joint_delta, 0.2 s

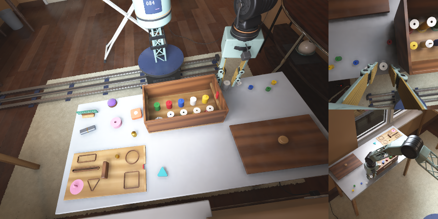R joints -18 60 83 0 37 34, 887 275 790, 0 0 -100, -28 -96 0, 45. Torso joints 160. Camera 1353 -27 1363, -54 -2 -84, 13 99 -10

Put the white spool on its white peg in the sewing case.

R500499502502497499478
